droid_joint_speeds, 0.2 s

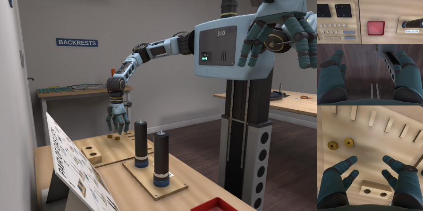R joints 76 65 -108 102 77 -61 -68, 424 -322 83, 0 0 -100, -31 95 0, 54, tips 19 -35 131, 19 35 131, -19 36 131, -19 -36 131. L joints -37 87 67 126 106 -115 127, 321 371 412, 0 0 -100, 0 -100 0, 112, tips 19 66 131, 19 -66 131, -19 -66 131, -19 66 131. Torso joints 775. Base. Camera 758 632 416, -50 -84 -21, -86 51 0

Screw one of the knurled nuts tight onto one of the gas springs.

[-0.15, 0.10, -0.08, -0.25, 0.04, 0.27, -1.98, 0.51, 0.000, 0.000, 0.000, 0.000, 0.000, 0.000, 0.000, 0.000, 0.000, 0.000, 0.000, 0.000, 0.00, 0.00, 0.00, 0.00, 0.00, 0.00, 0.00, 0.00, 0.000, 0.000, 0.000, 0.000, 0.000, 0.000, 0.000, 0.000, 0.000, 0.000, 0.000, 0.000, 0.000, 0.000, 0.000, 0.00]
